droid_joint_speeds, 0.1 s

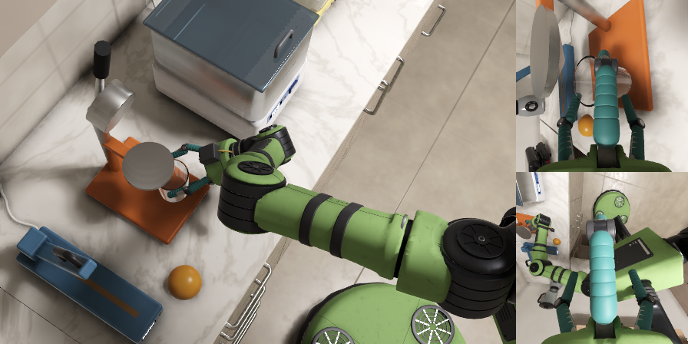R joints 158 7 -101 76 -24 105 -109, 286 21 662, 0 0 -100, 0 -100 0, 102. L joints 65 54 -115 83 -148 83 -67, 437 533 83, 11 81 -58, 82 -40 -41, 81. Torso joints 916. Camera -33 549 1184, 38 -15 -91, -22 -97 7

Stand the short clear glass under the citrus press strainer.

[0.00, 0.00, 0.00, 0.00, 0.00, 0.00, 0.00, 0.00, 0.00, 0.00, 0.00, 0.00, 0.00, 0.00, 0.00, 0.30, 0.000]
